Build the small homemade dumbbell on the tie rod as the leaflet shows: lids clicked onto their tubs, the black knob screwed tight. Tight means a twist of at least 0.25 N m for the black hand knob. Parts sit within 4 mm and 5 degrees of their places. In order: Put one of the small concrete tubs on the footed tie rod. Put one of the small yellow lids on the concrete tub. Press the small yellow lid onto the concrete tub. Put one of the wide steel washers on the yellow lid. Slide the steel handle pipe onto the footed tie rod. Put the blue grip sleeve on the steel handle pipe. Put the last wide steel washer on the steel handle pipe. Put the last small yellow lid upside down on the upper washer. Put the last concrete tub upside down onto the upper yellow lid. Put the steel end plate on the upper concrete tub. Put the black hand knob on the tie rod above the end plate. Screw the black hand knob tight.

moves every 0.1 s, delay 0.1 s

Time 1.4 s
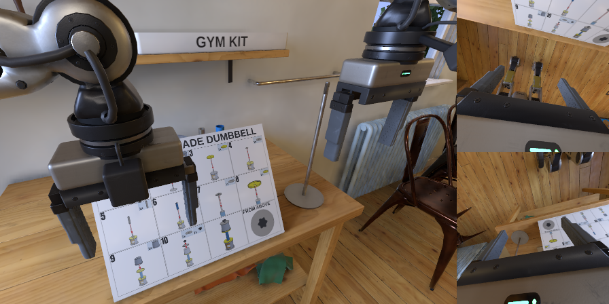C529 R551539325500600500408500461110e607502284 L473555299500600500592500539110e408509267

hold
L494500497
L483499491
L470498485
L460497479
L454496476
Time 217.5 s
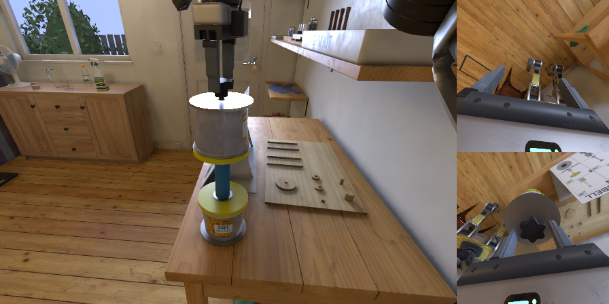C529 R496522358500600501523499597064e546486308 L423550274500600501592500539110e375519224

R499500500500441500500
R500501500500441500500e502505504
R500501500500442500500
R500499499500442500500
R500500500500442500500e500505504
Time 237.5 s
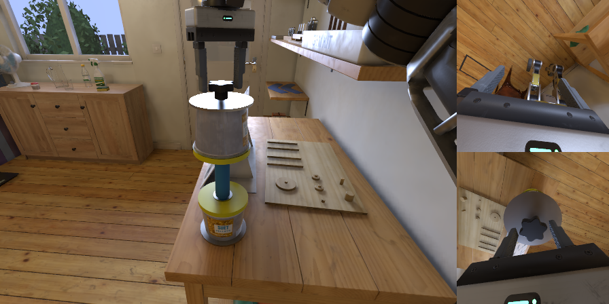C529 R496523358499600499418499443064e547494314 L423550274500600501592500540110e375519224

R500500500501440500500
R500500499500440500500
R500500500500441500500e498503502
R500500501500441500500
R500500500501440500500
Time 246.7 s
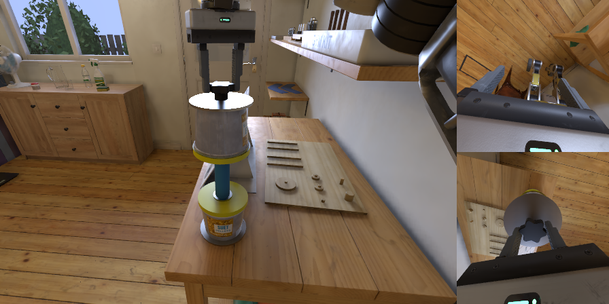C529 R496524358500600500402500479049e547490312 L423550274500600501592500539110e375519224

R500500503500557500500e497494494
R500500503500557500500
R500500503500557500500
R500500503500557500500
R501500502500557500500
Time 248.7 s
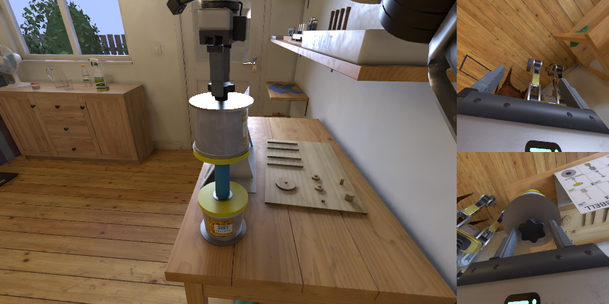C529 R496524358500600501506499600064e546487309 L423550274500600500592500539110e375519224

R500500499500441500500
R500500500500440500500e502506504
R500500500500440500500
R500500500500441500500
R500500500500441500500e500505504
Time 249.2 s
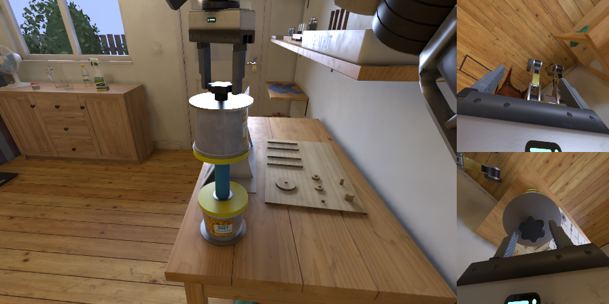C529 R496524358499600500414499551064e547490312 L423550274500600500592500540110e375519224

R500500500500441500500
R500500500501444500460
R500500500501465500460
R500501500500487500460
R500501500500498500490
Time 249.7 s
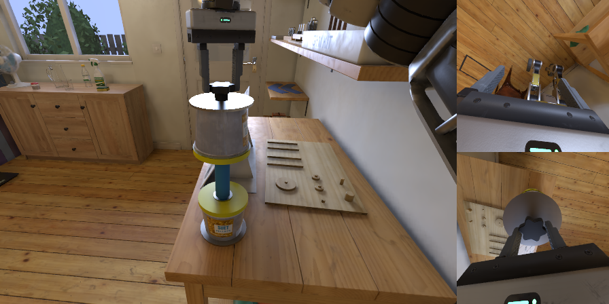C529 R496524358499600500405499468049e548493314 L423550274500600501592500539110e375519224

R500501500500502500490
R500501500500513500490e499496497
R500501500500525500500
R500501500500530500500
R500501500500531500500
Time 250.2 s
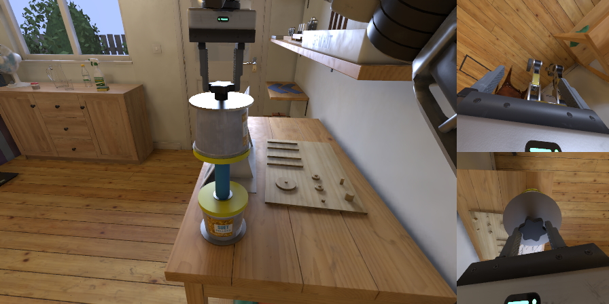C529 R496523358499600500401499490049e548492313 L423550274500600500592500540110e375519224

R500501500499531500500
R500501500499531500500e499495497
R500501500500532500500
R499501500500532500500
R499501500499531500500
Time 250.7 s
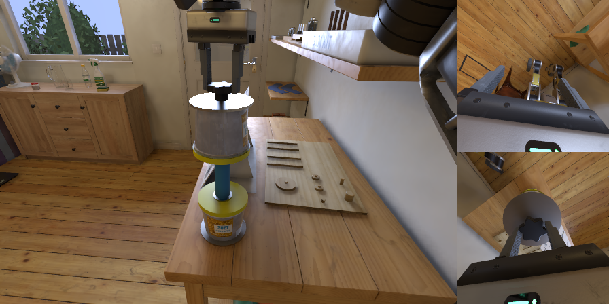C529 R496524358499600501411499545049e548490312 L423550274500600501592500539110e375519224

R499501500499531500500
R499501500499531500500
R499501500499531500500e497496496
R499501501499532500500
R499501501499531500500
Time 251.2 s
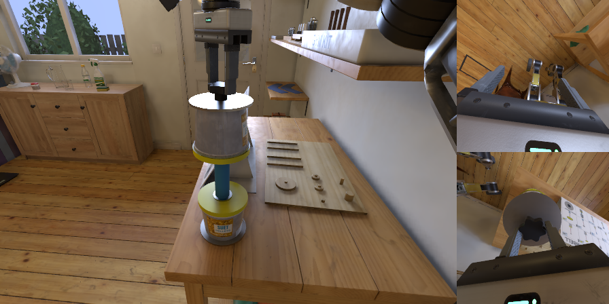C529 R496523358500600501448499586049e547489311 L423550274500600501592500540110e375519224

R499501501499523500500
R499501501499516500500
R499501501499513500500
R499501501499512500500
R500500501500498500500
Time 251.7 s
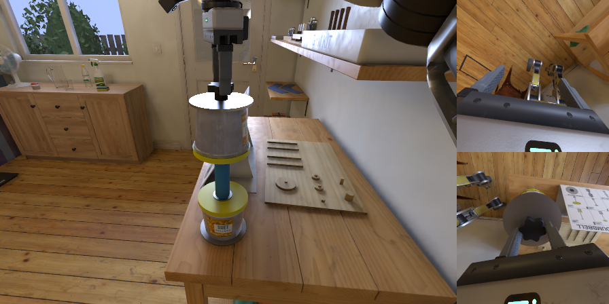C529 R496523358500600501479499598049e547488310 L423550274500600501592500540110e375519224

hold
hold
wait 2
R499500501500498500523
hold
hold
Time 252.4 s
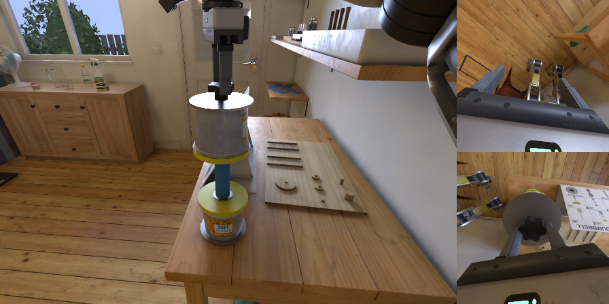C529 R497523358500600501477499597051e547488310 L423550274500600501592500539110e375519224

R500500500
R500498500
R501493500503499499500
R500486501505499498500
R500482502507500498500
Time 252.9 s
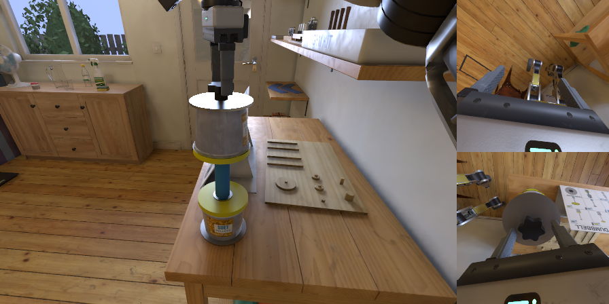C529 R496522358501600503475497597072e547488310 L423550274500600500592500539110e375519224

R497482504508499498500
R492486509510495497500
R485490513512492497500
R481493515514491497500
R479493516514490498500e487496494
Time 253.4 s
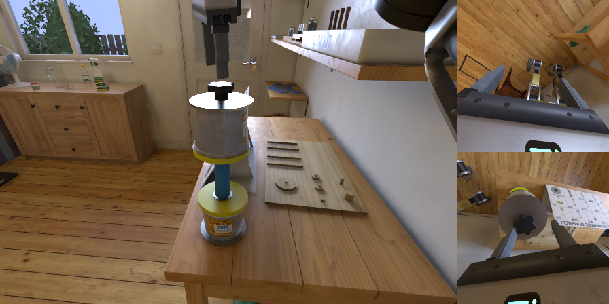C529 R493514362504598520469482593072e542485307 L423550274500600500592500540110e375519224

R479493517514489499500e488496494
R479492517515490499500
R478492516515490499500
R477492516514489500500
R478492516514489501500
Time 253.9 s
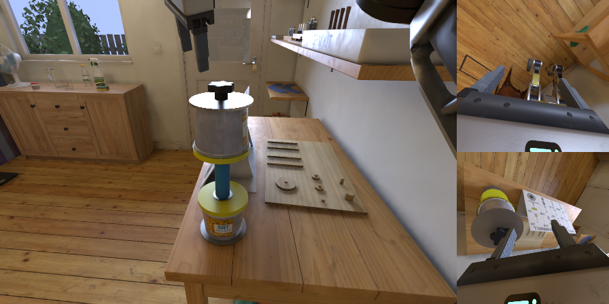C529 R482510371501589546451461578072e536483304 L423550274500600500592500539110e375519224

R478492516514490502500
R478492515514490502500
R479492514513491502500
R485494511510493502500
R491497507506496501500
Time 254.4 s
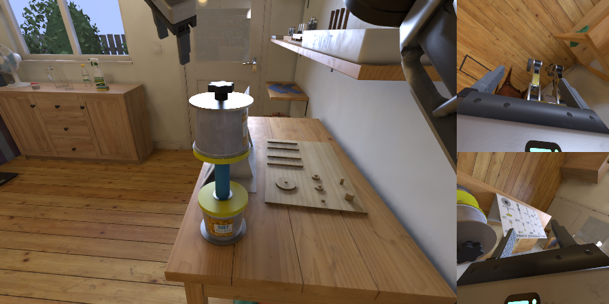C529 R470506379489575566440442555072e534484304 L423550274500600501592500539110e375519224

R496498503503498501500
hold
hold
hold
hold
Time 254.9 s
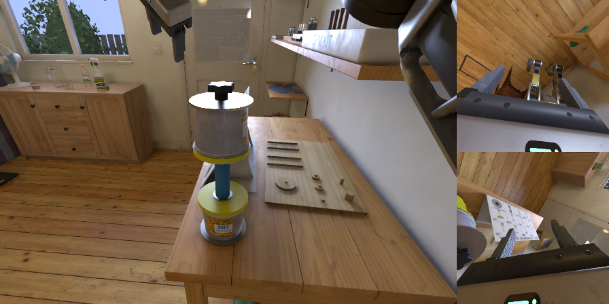C529 R467505381485570569438438549072e534484305 L423550274500600501592500539110e375519224

hold
hold
hold
hold
hold
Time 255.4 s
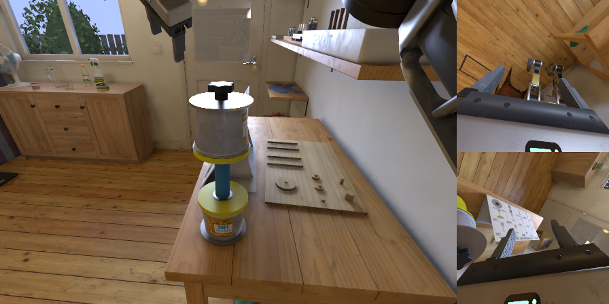C529 R467505381485570569438438549072e534484305 L423550274500600500592500539110e375519224

hold
hold
hold
hold
hold
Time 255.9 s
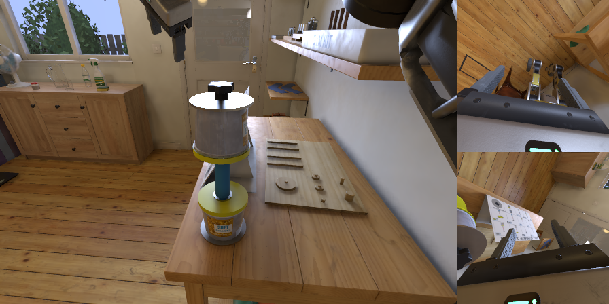C529 R467505381485570569438438549072e534484305 L423550274500600500592500539110e375519224

done
